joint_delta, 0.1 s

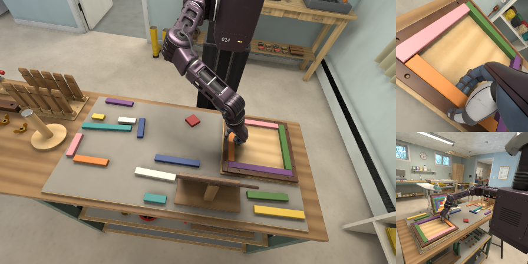R joints 90 12 -110 73 108 -54 -35, 515 40 45, 0 -29 -96, 1 96 -29, 32, tips 13 17 105, 20 62 105, 6 62 106, -9 34 55, -18 33 50. Torso joints 648. Base. Camera 957 -102 665, -59 1 -81, -11 99 9

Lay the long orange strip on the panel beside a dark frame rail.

R501506501506499500499499t500500500i500500500m500500500r500500500l501500500 B500500500
